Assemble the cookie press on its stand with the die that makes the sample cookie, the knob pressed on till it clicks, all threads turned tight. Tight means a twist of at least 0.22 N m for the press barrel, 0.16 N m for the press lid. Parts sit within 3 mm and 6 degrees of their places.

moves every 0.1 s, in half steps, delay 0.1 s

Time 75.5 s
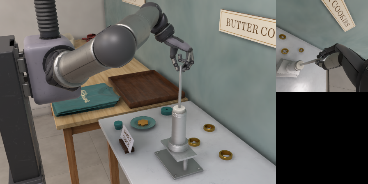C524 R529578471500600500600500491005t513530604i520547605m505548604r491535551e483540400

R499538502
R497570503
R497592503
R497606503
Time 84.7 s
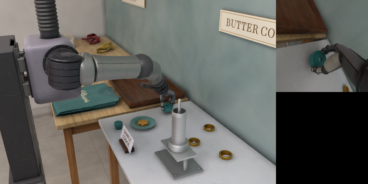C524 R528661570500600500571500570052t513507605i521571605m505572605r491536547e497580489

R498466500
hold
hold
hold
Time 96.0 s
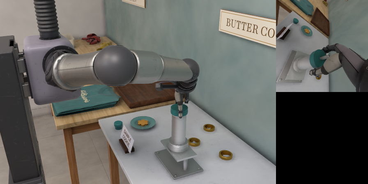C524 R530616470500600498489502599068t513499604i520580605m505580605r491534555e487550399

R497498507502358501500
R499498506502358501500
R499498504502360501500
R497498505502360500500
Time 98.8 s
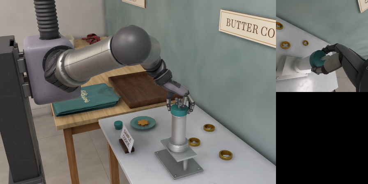C524 R529615471501600500597499475052t513508605i520573606m505573605r491534552e492542408

R500498502500530500500m500484497r500500498
R500500502500560500500r500500498
R500500502498594500500
R501500504498620500500t502530494i499486499r500501498e547488596
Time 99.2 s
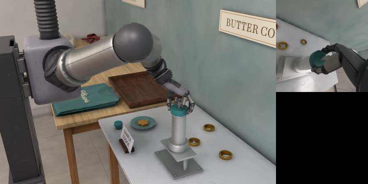C524 R529615471500600500590500456052t513507605i520572605m505572605r491534550e495539416

R501500504498634500500
R501500504500640498500
R500500502500642498500r500501498
R500500502500642498500
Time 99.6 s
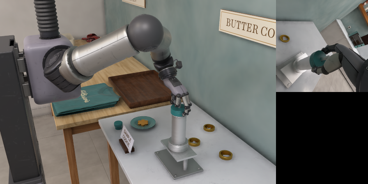C524 R529616471500600500534500406052t511507605i520571605m505572605r491535549e502540430

R500500502500642500500
R500500502500640500500
R500500502500640500500
R500500502500642500500t505530494i498486499r500501500
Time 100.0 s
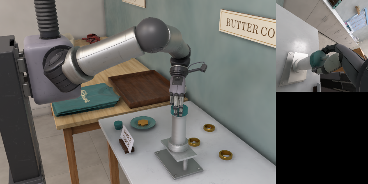C524 R530616471500600500455500411052t511508604i521572605m505572605r491535547e505544435

R500500502500642500500
R500500502500642500500
R502500500500642500500
R502500500500642500500
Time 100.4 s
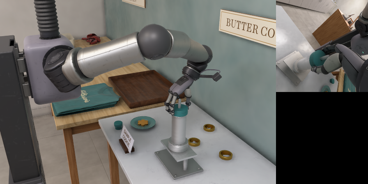C524 R529616471500600500404500471052t514508605i520572605m505572605r491536547e505547429

R502498500500642500500
R500498500500642498500
R500500498501642498500
R500500498501642498500t501529494i498484499
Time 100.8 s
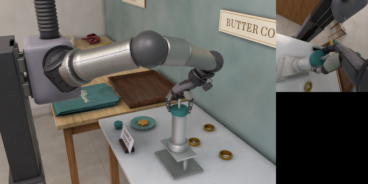C524 R530616471500600499414501550052t514508605i520572606m505572605r491536547e498547414

R500500498502642500500
R498500500502644500500e421514405
R498500500502642500500
R499500502501638498500t500519497i499489499m500489498e430464457
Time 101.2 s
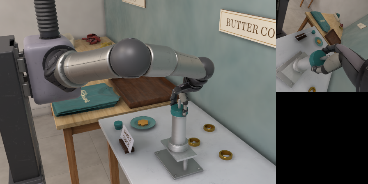C524 R529616470500600498478502598052t514508605i520573606m505573605r491536547e486548399

R497500505501622498500t500504500i500497500m500497500e448408508
R497498505501598498500t500499500i500501500m500501500e466368555
R499498502502562500500t500498500i500503500m500503500
R500498500502530500500t501498500i500504500m500504500
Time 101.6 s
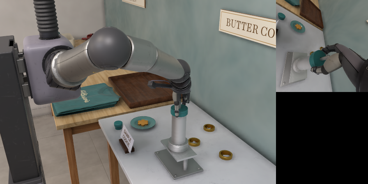C524 R529616471500600499544501590055t513506604i520574606m505574605r491536547e479532403

Rt501495500i500506500m500505500r500500501
Rt500491500i500506500m500505500r500499504
Rt499494500i500503500m500503500r500499504
Rt499498500i500500499r500499504
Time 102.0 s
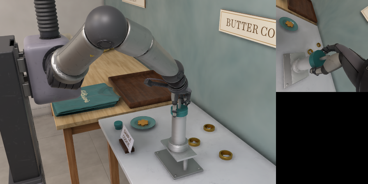C524 R529616470500600500551500586066t514501605i520580606m505579605r491536548e479530404

R499500504498482500500i500499500r500499504e504528481
R499500502500458500500r500499504
R500500502500422500500r500499503
R500500500500392500500e539610466
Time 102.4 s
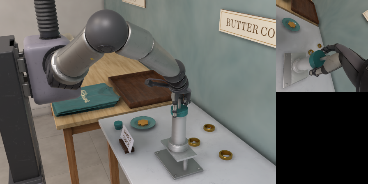C524 R529616471500600499539501592069t513498605i520580605m505580605r491534554e480540398

R501498498500374500500
R500496502500364500500
R499496506502360500500
R499498506502358501500
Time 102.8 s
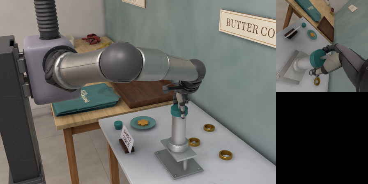C524 R530616470500600498469502595069t513498605i520580606m505580605r491534555e491548403

R499498504502358501500
R499500504500360502500
R497498505500360500500
R497498505500360500500
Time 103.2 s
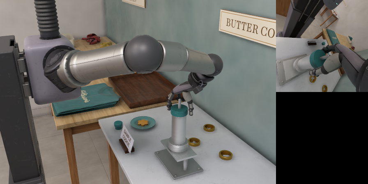C524 R530616471500600500410501543069t513498605i520580606m505580605r491534555e502548420

R497498503500360500500e528488586
R497498503500360500500
R497498503498362500500
R497498503498362500500
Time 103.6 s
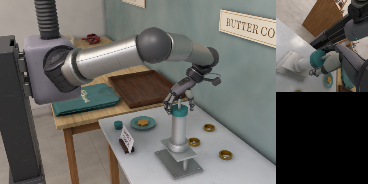C524 R530616471501600500407501464069t513498605i520580606m505580605r491534555e505546432

R496498501498362500500
R496498501500360500500
R496498501500360500500
R497498503500360500500
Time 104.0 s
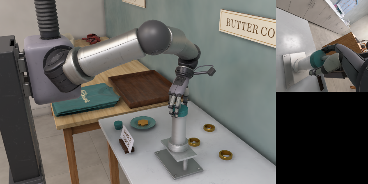C524 R530616471501600500461500408069t513498605i520580606m505580605r491534555e504542435

R496498501498362500500
R496498501498362500500
R496498501500362500500
R496498501500362500500
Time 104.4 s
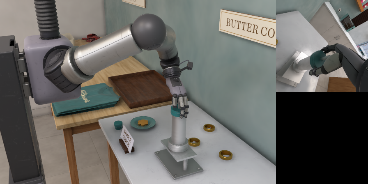C524 R530616471500600500540500408069t513498605i520580606m505580605r491534555e500538427

R496498501500372500500
R496498501500388500500t500502500i500499500m501499500
R497498503500416500500t500510500i500491500m501490500
R497498503500446500500t499512500i500489500m500488500
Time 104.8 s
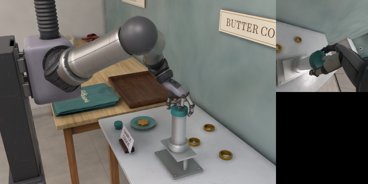C524 R529616471500600500590500457067t513499605i520579606m505579605r491534555e494539413

R499498504500470498500t499511500i500489500m500489500
Rt500503500i500501500m500499499
Rt501514499i499495500m500495498r500500498
Rt502525497i499490500m500490498
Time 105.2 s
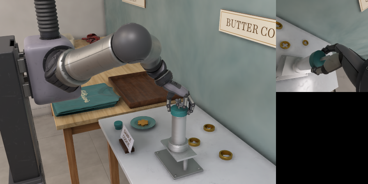C524 R529616471500600500597500475055t512506605i520573606m505573605r491534555e492541409

R499498502t502527496i499487499m500487498r500500497
Rt502529494i499484498m500483497
R500498502500508500500r500500498
R500498502498530500500r500500498
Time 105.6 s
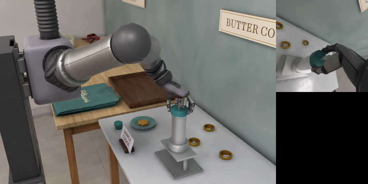C524 R529616471500600500597500474052t512508605i520572605m505572605r491534552e492541409

R499498502498560500500t503529494r500500498
R499498502500594500500
R501498504500620500500m500485497r500501498
R501498504500634500500e542500593
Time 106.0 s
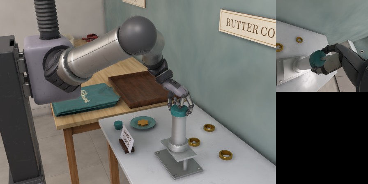C524 R529616471500600500575500434052t512507604i520572605m505572605r491534550e497537421

R501498504498640500500
R501500504500642498500t504530494r500501498
R500498502500642498500
R500498502500642498500
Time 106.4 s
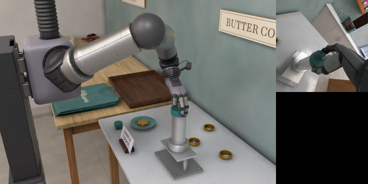C524 R529616471500600500504500400052t511507604i520572605m505572605r491536547e503540433

R500498502500642500500
R502498501500642500500
R502498501500642500500
R502498500500642500500
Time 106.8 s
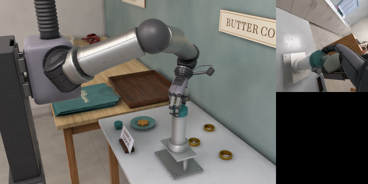C524 R529616471500600500430500429052t512508604i520572605m505572605r491536547e505544435

R502498500500642500500
R502498500500642500500
R502498500500642500500
R500498500500642500500
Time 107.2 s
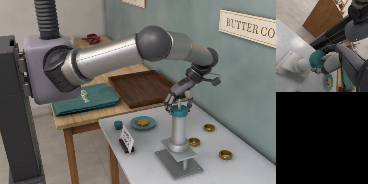C524 R529616471500600499400500492052t513508604i520572605m505572605r491536547e505546430

R500498498500642498500
R500498498501642498500
R500498498501642498500
R500498498502644500500
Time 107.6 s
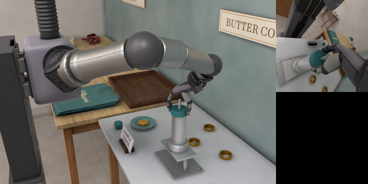C524 R529617471500600499433501574052t513508604i520572605m505572605r491536547e496547410

R498498499502644500500e421506407
R498498500502642500500
R497500503501636498500t502519498i499489500m500489499
R497498503501622498500t500504500i500497500m500497500
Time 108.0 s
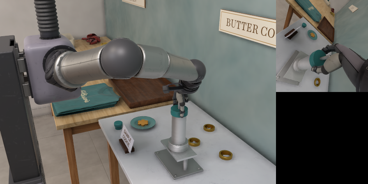C524 R529617471499600498508502600052t513508604i520573605m505572605r491536547e484545398

R497498503501598498500t500499500i500501500m500501500e464374560
R498498500502562500500t500498500i500503500m500502500
Rt501497500i500504500m500503500
Rt501494500i500505500m500505500r500500501
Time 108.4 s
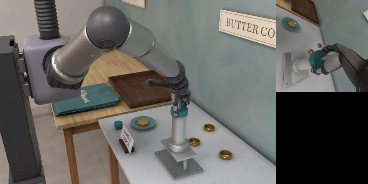C524 R529617471500600500550501587058t512504604i520576605m506575605r491536547e479529406

Rt501491500i500506500m500507500r500499504
Rt500494500i500503500m500504500r500498505
Rt500498500r500498505
R499498504500482498500t499501500r500499505
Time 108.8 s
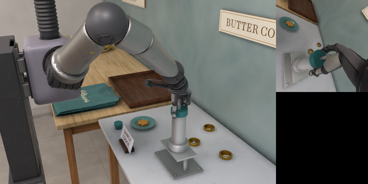C524 R529617470500600500550500586070t513497605i520580605m506580605r491534552e479528406

R499498502500458500500t499502500
R500500502500424500500
R502500500500394500500t500501500e540616460
R501500498500374500500
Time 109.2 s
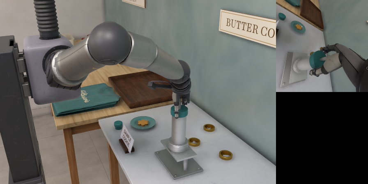C524 R529617471500600499525501597069t512499605i520580605m506580605r491533555e481538400

R500498502500364500500
R499498504502360501500
R499496506502358501500
R499498504502358501500
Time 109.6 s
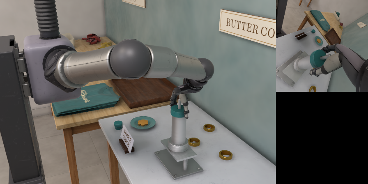C524 R530617470500600499442501581068t513499605i520580605m506580605r491533555e494548407

R497498505502360501500
R497498505500360500500
R497498505500360500500
R497498503500360500500
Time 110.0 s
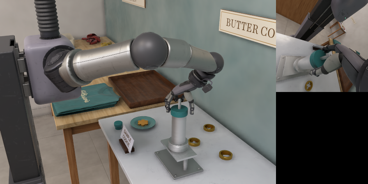C524 R530617471501600500401501514068t513499605i520580605m506580605r491533555e503548423

R497498503498360500500
R497498503498362500500
R497498503498362500500
R497498503500362500500
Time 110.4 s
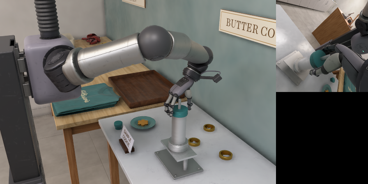C524 R530617471500600500422500438068t513499605i520580605m506580605r491533555e506546434

R496498501500360500500
R496498501500360500500
R496498501500360500500
R496498501498362500500
